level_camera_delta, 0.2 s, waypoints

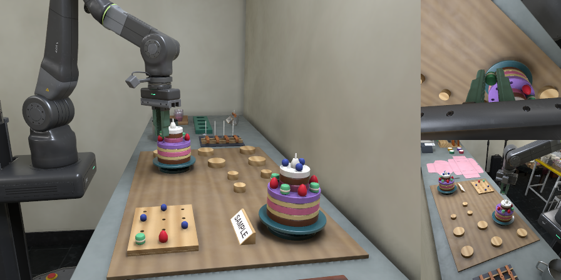R -137 206 885, 0 100 0, -79 1 61, 17. Base. Camera 357, 0 25 97, 100 0 0

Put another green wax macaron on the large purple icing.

R495490541500500501494 B500501500
